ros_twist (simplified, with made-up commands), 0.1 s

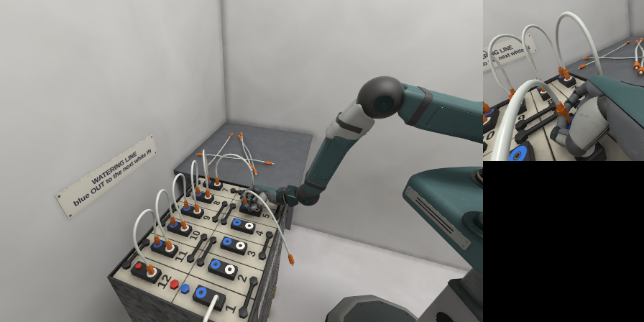R 294 628 889, -25 84 -49, 95 31 4, 1, tips 19 36 104, 19 58 108, 7 45 63. Base. Camera -321 678 1479, 84 -7 -54, -8 -100 -1

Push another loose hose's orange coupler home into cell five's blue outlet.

twist: {linear: {x: -0.002, y: 0.000, z: -0.023}, angular: {x: 0.00, y: 0.00, z: 0.00}}
gripper: {position: 0.000}
thumb: {thumb_x: 0.000, thumb_y: 0.000, thumb_z: 0.000}
index: {index_x: 0.000, index_y: 0.000, index_z: 0.000}
middle: {middle_x: 0.000, middle_y: 0.000, middle_z: 0.000}
cmd_vel: {linear: {x: 0.000, y: 0.000}, angular: {z: 0.00}}
